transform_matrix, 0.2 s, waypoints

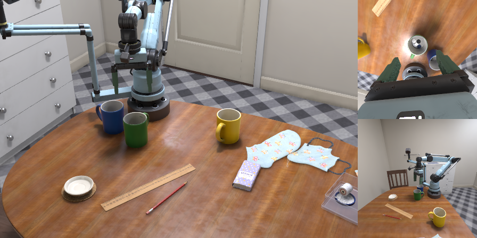R 172 -81 201, 11 -2 -99, -16 -99 0, 94. Camera 1400 -279 879, -81 23 -54, 28 96 -1
matrix: 0.981 -0.160 0.105 0.172 -0.159 -0.987 -0.018 -0.081 0.107 0.001 -0.994 0.201; gripper: 0.094

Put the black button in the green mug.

matrix: 0.982 -0.160 0.105 0.171 -0.159 -0.987 -0.018 -0.082 0.106 0.001 -0.994 0.202
